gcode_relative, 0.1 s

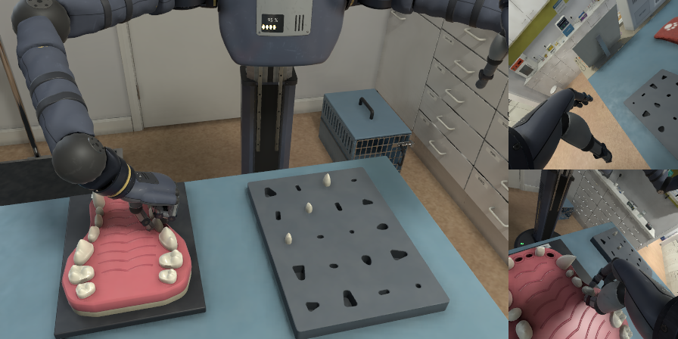R 519 -272 73, 0 0 -100, -47 88 0, 7, tips 15 32 125, 16 61 126, 7 45 65, -10 42 57, -22 41 52. L 546 274 324, 0 0 -100, -100 0 0, 96, tips 15 12 123, 21 -106 124, 4 -106 125, -13 -107 122, -28 -104 102. Base. Camera 1133 -159 682, -77 8 -63, 8 100 2

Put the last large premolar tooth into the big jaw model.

T1 G91 G1 X-0.2 Y0.0 Z5.3 A0.0 B0.0 C0.0 S15.0
T1 M100 (thumb) 0.0 -1.7 0.0
T1 M100 (index) 0.1 2.1 -0.1
T1 M100 (middle) 0.0 -0.5 2.5
T1 M100 (ring) 0.1 -0.1 1.1
T1 M100 (little) -0.2 -0.5 2.1
